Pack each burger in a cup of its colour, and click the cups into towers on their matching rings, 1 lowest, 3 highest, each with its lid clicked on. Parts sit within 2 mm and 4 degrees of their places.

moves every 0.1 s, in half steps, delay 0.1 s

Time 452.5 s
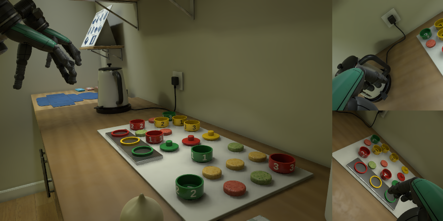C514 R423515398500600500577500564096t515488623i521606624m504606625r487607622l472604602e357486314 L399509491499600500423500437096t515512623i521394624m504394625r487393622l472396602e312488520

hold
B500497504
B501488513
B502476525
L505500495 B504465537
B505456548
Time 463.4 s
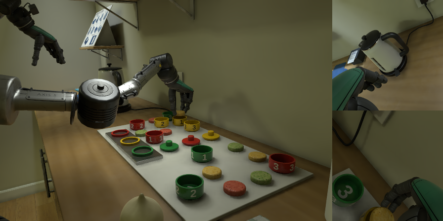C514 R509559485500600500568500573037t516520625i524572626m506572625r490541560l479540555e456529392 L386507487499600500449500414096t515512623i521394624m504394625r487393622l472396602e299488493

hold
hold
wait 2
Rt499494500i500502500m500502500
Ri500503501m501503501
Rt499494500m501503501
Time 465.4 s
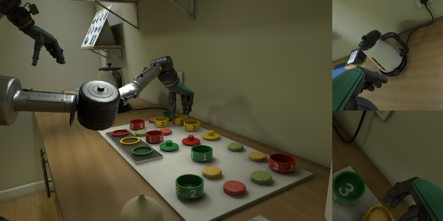C514 R509561484500600500568500573062t515507625i523584626m506584626r491540563l479539557e456530392 L387507486499600500449500414096t515512623i521394624m504394625r487393622l472396602e299488493

R498522498r500500502
R498516500l500500502
R500508500r499500502
R500500500
Rr500500501
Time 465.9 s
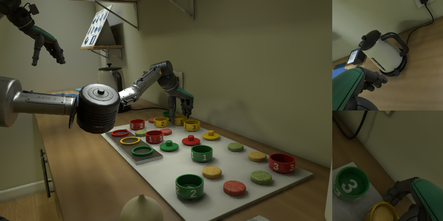C514 R508565484500600500568500573063t515508625i524586626m507586625r490540565l479539560e456532391 L387507486499600500449500414096t515512623i521394624m504394625r487393622l472396602e299488493

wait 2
Rt500503500i500495500m500495500
hold
Rt500503500i500495500m500495500
Rt500503500i500495500m500495500
Rt500503500i500495500m500495500
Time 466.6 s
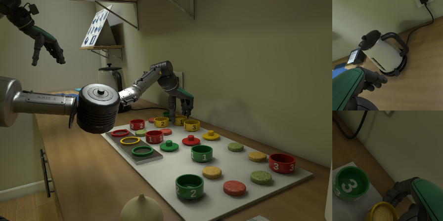C514 R508565484500600500568500573056t515510625i524581626m507581625r490540566l479539560e456532391 L386507486499600500449500414096t515512623i521394624m504394625r487393622l472396602e299488493

Rt500499500i500499500m500499500
Rt501516498i499493499m500493498r500500498l500500499
Rt502534492i498485497m499485495r500500497l501500497
Rt504546486i498478495m499479493r500500497
Rr500500497l501501497
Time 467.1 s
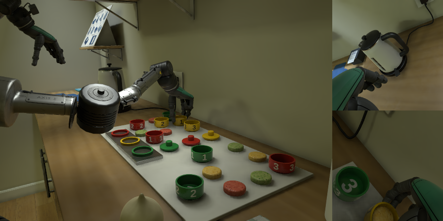C514 R508565484500600500568500573050t515513624i523578625m506578625r490540564l479539558e456532391 L387507486499600500449500414096t515512623i521394624m504394625r487393622l472396602e299488493

R500486500t503545485i498475494m500476492r500500497
R500464500r500500497l500500498
R493442493r500500497l500500498
R481432478
R466442454r500501497l500501498
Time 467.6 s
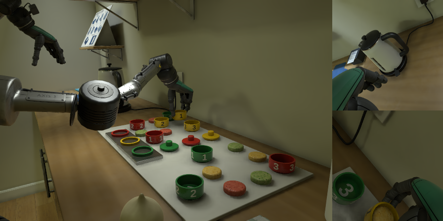C514 R508557483500600500568500573049t515513625i524577625m507578625r490540560l479540554e456530391 L387507487499600500449500414096t515512623i521394624m504394625r487393622l472396602e299488493

R446468428
R432492412e518502389
R427500405500500502500t505545484r499501499l500501498
R427500405
R425500405
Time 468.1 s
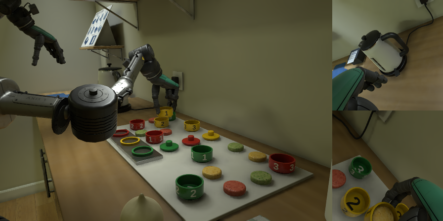C514 R493551464501600501568499573049t515514624i524577625m507578625r490541557l478541552e460529369 L387507486499600500449499414096t515512623i521394624m504394625r487393622l472396602e299488493

R425502405r500501499
R427500405
R430500408
R434500414
R445506431
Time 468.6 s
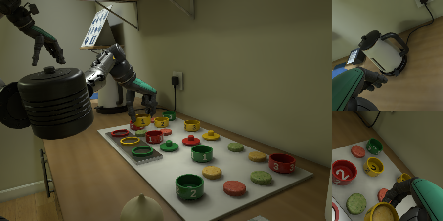C514 R474551441501600500568499573049t515514624i524577625m507578625r490542556l478542551e455517341 L387507486499600500449499414096t515512623i521394624m504394625r487393622l472396602e299488493

R461516451
R478520471
R490512487
hold
hold
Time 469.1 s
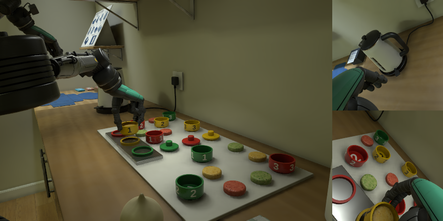C514 R466554432500600500568500573049t515514624i524577625m507578625r490542556l478542551e448505328 L386507486499600500449500414096t515512623i521394624m504394625r487393622l472396602e299488493

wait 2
R500516500
R500532502
R500536500502500502500
R500528500
R500524500
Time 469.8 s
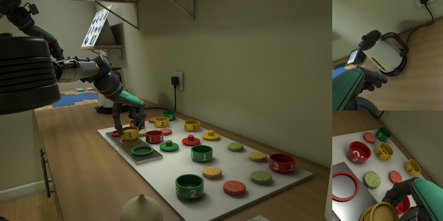C514 R466559433500600500568500573049t515514624i524577625m507578625r490542556l478542551e448505329 L387507486499600500449500414096t515512623i521394624m504394625r487393622l472396602e299488493

R500524500
R500526500t506546485r500501500
R500532498498500500500
Rt504546485
R500530500
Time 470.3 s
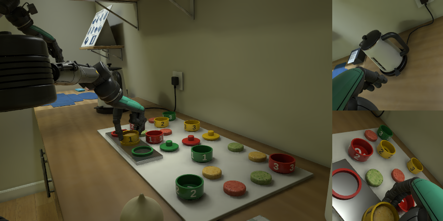C514 R466562433501600502568498573049t515513624i524577625m507578625r490543556l478542551e448505329 L386507486500600500449500414096t515512623i521394624m504394625r487393622l472396602e299488493

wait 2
R500532498
R500534498
hold
R500532498
R500520498e502512500
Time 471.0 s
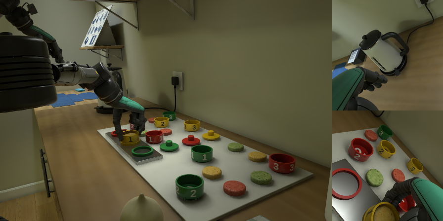C514 R466562433501600502568498573049t514513624i524576625m507577624r490543556l478542551e448505329 L386507486500600500449500414096t515512623i521394624m504394625r487393622l472396602e299488493

R500508498e500506498
R500500498e500504498
R500494498e500500500
Re500498500
hold
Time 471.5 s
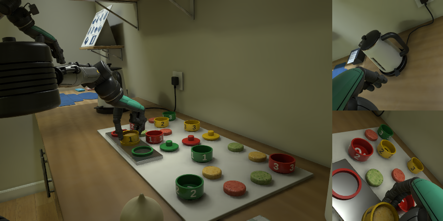C514 R466562433500600501568500573049t515513624i524576625m507578625r490543556l478542551e448507329 L387507487499600500449500414096t515512623i521394624m504394625r487393622l472396602e299488493

hold
hold
R500498500t503536491i498482496m499482495
R500500500t501513499i499494499m500494499
Rt500499500i500501500m500501500
R498496500i500501500m500501500
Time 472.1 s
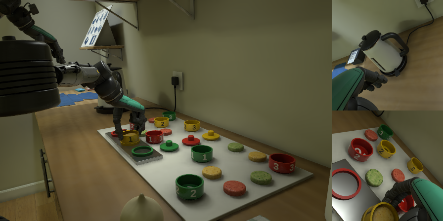C514 R467562433500600501568499573050t515512624i524577625m507578625r490543556l478542551e448506329 L386507486499600500449500414096t515512623i521394624m504394625r487393622l472396602e299488493

R498482498t500499500i500502500m500502500
R495468493t500499500i500502500m500502500
R479470475t500495499i500505500m500505500r500499501l500499501
R464486458t500496500i500506500m500506500r500498504
R472512467t500499500i499503500m500503500r500499503l501498505
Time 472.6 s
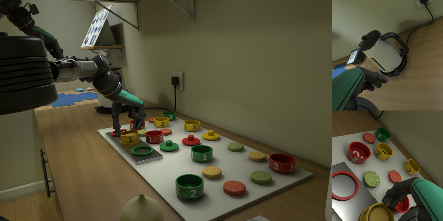C514 R465557431500600501568500573058t515509624i524581625m507582625r490543556l478541551e446504327 L387507487499600500449500414096t515512623i521394624m504394625r487393622l472396602e299488493

R488528485t500502500m499499500r500499507l501499504
R496526497498500500500t500503500r500499505l501498504
R493512495r500499505l501499503
hold
R496494497t500501500l500500502
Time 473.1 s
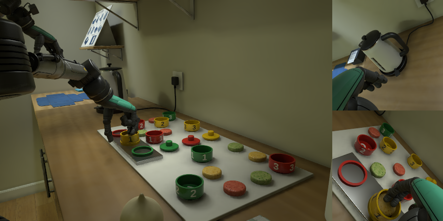C514 R461561426500600500568500573061t515509624i523584625m506584625r490540564l479538557e443500323 L387507487499600500449500414096t515512623i521394624m504394625r487393622l472396602e299488493

R498462500
R500432500
R500444500l500501501
R500476500
hold
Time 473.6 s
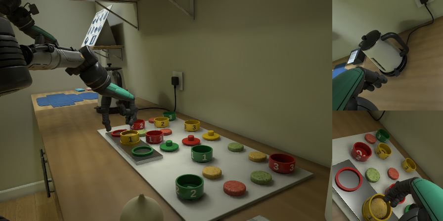C514 R460551426500600500568500573060t515509624i523584625m506584625r490540566l479539559e442500322 L386507486499600500449500414096t515512623i521394624m504394625r487393622l472396602e299488493

hold
R522500499500504500500t500499500i500501500m500501500
R548498496500508500500
R574500492500512500500
R592500492500514500500
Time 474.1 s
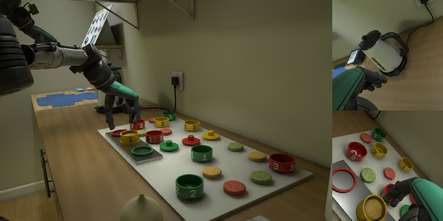C514 R465551426500600500570500571061t515509624i523585625m506584625r490540566l479539560e442500322 L386507486499600500449500414096t515512623i521394624m504394625r487393622l472396602e299488493

R606500490500518500500
R614500491500520500500
R616500491500520498500
R616500491500520498500
R616498489500520498500
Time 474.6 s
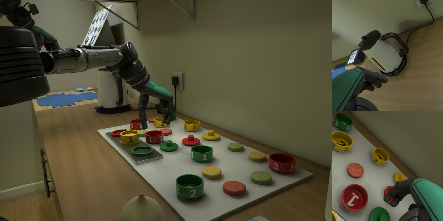C514 R491551423499600500580501560061t515509624i523585625m506584625r490540566l479539560e446503327 L386507486499600500449500414096t515512623i521394624m504394625r487393622l472396602e299488493

R616498491500520498500
R618498491500520498500
R618500493500520498500
R618500493500520498500
R614502493500520498500
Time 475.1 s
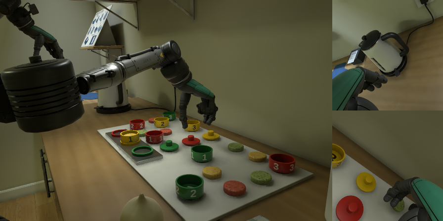C514 R521551420499600500589501545061t515509624i523585625m506584625r490540566l479539560e454514338 L386507486499600500449500414096t515512623i521394624m504394625r487393622l472396602e299488493

R602514493500518498500
R588526495499516496500
R560536496499512496500e508514543
R532538498499510496500
R514524498
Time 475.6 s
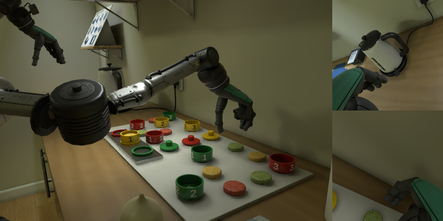C514 R545556418499600500595501532061t515509624i523585625m506584625r490540566l479539560e459525356 L387507487499600500449500414096t515512623i521394624m504394625r487393622l472396602e299488493

R504508499
hold
hold
hold
R500518500t500504500i500497500m500497500
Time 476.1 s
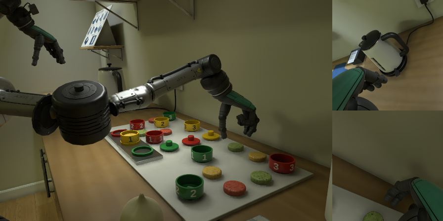C514 R547559418500600500596500529061t515509624i523585625m506584625r490540566l479539560e459525356 L386507486499600500449500414096t515512623i521394624m504394625r487393622l472396602e299488493

R500534500t500506500i500495500m500495500
R500542498i500495500
R500538498t500505500i500495500m500495500
R500524498t500504500i500495500m500495500
Rt500504500i500495500
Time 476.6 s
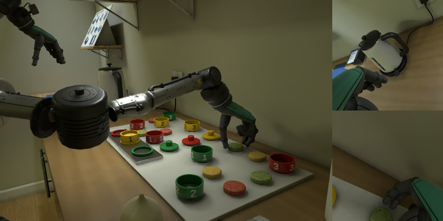C514 R547568418500600500596500529048t515515624i523578625m506578625r490540566l479539560e459527355 L387507486499600500449500414096t515512623i521394624m504394625r487393622l472396602e299488493

Rt500504500i500495500m500496500
R498498500i500495500m500496500
Rt500499500i500501500m500496500
Rt500502500i500499500m501500500
Rt501507500i500498500m500500499r500500498l500500498
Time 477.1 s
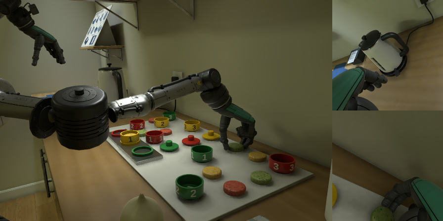C514 R546568418500600500596500529042t515516624i524574625m506573625r490540566l479539560e459527355 L387507486499600500449500414096t515512623i521394624m504394625r487393622l472396602e299488493

R500496500t501507499r500500497
R498480498t500506499i500496499m500497499r500500497l501500497
R491462495m500496500r500500497
R472452484r500500497l501501498
R450456470l500500498
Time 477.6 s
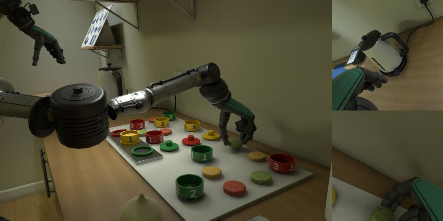C514 R545563417500600500596500529039t515519624i524573625m506573625r490540562l479539556e459526354 L387507487499600500449500414096t515512623i521394624m504394625r487393622l472396602e299488493

R432468458
R421482452r500501499l500501498
R419492452500500502500
R424498457
R439500468t501506500r499501499
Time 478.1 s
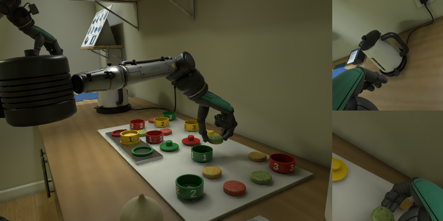C514 R527557407501600500596499529038t515519624i524572625m506572625r490541560l479541554e452511334 L386507486499600500449500414096t515512623i521394624m504394625r487393622l472396602e299488493

R456502475
R476502485
hold
hold
hold
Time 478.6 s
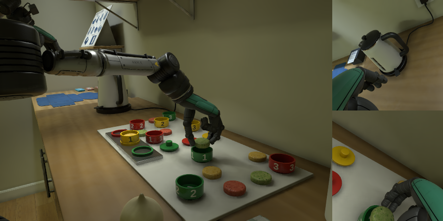C514 R519558403500600500596500529037t515520625i524572625m506572625r490541559l479541553e446501326 L386507486499600500449500414096t515512623i521394624m504394625r487393622l472396602e299488493

R500498500
hold
R500496500t500505499i500496500m500496499
R500496500
hold
hold
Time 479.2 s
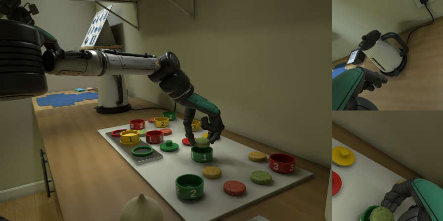C514 R520557403500600500596500529036t515520624i524571625m506571625r490541559l479541553e446501327 L387507486499600500449500414096t515512623i521394624m504394625r487393622l472396602e299488493

R500510502
R502520502
R502518502
R500508500
hold
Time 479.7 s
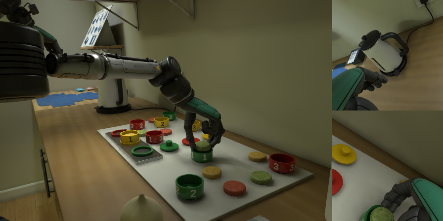C514 R520560403500600500596500529036t515520624i524571625m506571625r490541559l479541553e446502327 L387507486499600500449500414096t515512623i521394624m504394625r487393622l472396602e299488493

hold
Rt498495500i500502500m500502500
Ri500503501m501503501
Rt499494500
Rt499494500i499503501m500503501
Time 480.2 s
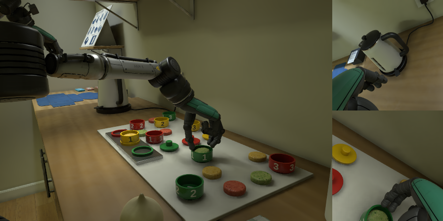C514 R520560403500600500596500529042t514516624i524573626m507573625r490541559l479541553e446502327 L387507486499600500449500414096t515512623i521394624m504394625r487393622l472396602e299488493

Rt499494500i499503500
Rt499495500i499503500m499502500
Rt499496500i499503500m499502500
Rt499497500i499503500m499502500
Rt500497500i499503500m499502500
Ri499503500m499502500
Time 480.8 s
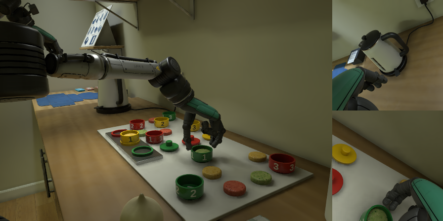C514 R520560403500600500596500529056t512508624i522579626m506578626r490541559l479541553e446502327 L387507486499600500449500414096t515512623i521394624m504394625r487393622l472396602e299488493

Rt500498500i499503500m499502500
Rm499502500
Ri499502500m499502500
Ri500502500m500502500
Rm500502500
R500500500i500502500m500502500
Rm500502500
Rm500502500
Ri500501500m500502500
Rm500502500
R498502500t503502500i503501499m502502499r500499507l500498506
R496504501i503501499
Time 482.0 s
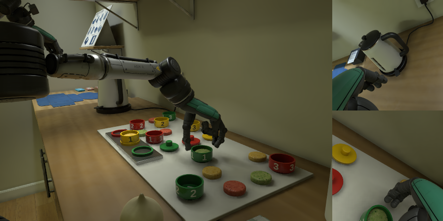C514 R520561403500600500596500529064t512506624i521585626m504584626r490541559l479541553e446502327 L387507486499600500449500414096t515512623i521394624m504394625r487393622l472396602e299488493

R496510499t502500500i502505499
R498520498t501501500i501500500
R500522500t500501500i500499500
hold
hold
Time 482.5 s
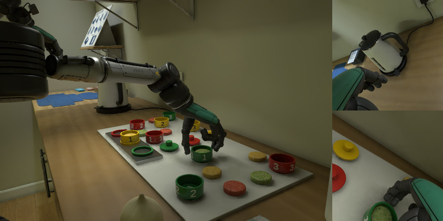C514 R519564403500600500596500529064t515507624i524587625m506585625r490540566l478539559e446502327 L386507486499600500449500414096t515512623i521394624m504394625r487393622l472396602e299488493

hold
Rt500502500i500497500m500497500
Rt500505500i500495500m500495500
Ri500495500m500495500
Rt500504500i500495500m500495500
Rt500499500i500495500m500495500
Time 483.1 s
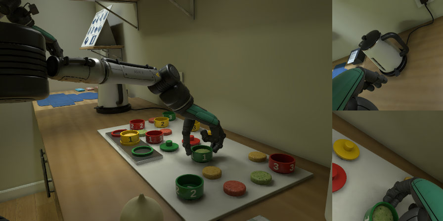C514 R519564403500600500596500529056t515511624i524582625m506581625r490540566l478539559e446502327 L386507486499600500449500414096t515512623i521394624m504394625r487393622l472396602e299488493

Ri500495500m500501500
Rt500509499i500497499m500497499
Rt502528495i499490498m500489497r500500498l501500498
Rt504543488i498482496m500481494r500500497
Rt504545486i498478495m499478493r500500497l501501497
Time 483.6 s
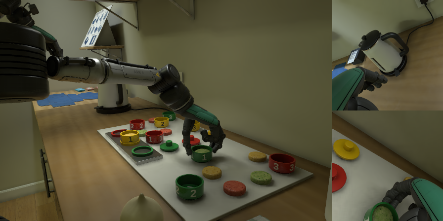C514 R519564403500600500596500529051t515513624i524579625m506579625r490540565l478539559e446502327 L387507486499600500449500414096t515512623i521394624m504394625r487393622l472396602e299488493

R498496500t504545486i498475495m499476493r500500497
R496480501500504500500t504545485r500500497l501501498e497506494
R490462501500508500500r500500497l500500498e495500493
R467452506500512500500i497477494r500500497l500500498e491492489
R441454510500518500500
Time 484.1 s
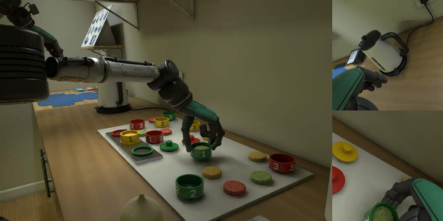C514 R519561403500600500596500527049t515513624i525577625m505578625r490540561l479540555e446502327 L387507486499600500449500414096t515512623i521394624m504394625r487393622l472396602e299488493

R417466517500522500500r500501497l500501498
R408480518500524500500
R402492521500526500500
R402498519500526500500r500501499l500501498
R406500518500524500500
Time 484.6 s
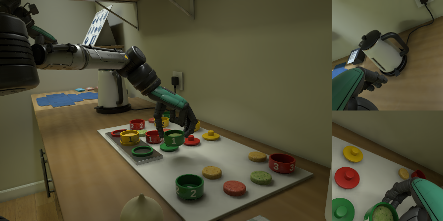C514 R499554408500600500600500508049t515513624i524577625m505578625r490541557l478541552e444499325 L386507486499600500449500414096t515512623i521394624m504394625r487393622l472396602e299488493

R415500517500522502500
R431500513500516502500r500501499
R449500511500512502500
R472500506
hold
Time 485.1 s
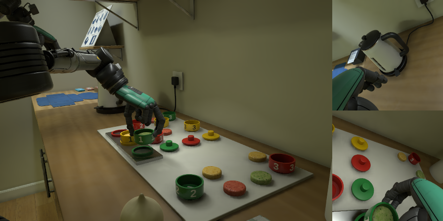C514 R479554411500600500600500491049t515513624i524577625m505578625r490543556l478542551e447502328 L386507486499600500449500414096t515512623i521394624m504394625r487393622l472396602e299488493

R498500500498500500500
hold
hold
R502516500500500502500
R502534500
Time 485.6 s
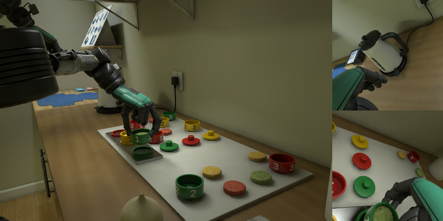C514 R478554412500600500600500490049t515513624i524577625m505578625r490543556l478542550e447503328 L387507486499600500449500414096t515512623i521394624m504394625r487393622l472396602e299488493

R502536500
R500528500
R500526500
R498528500
R498530498
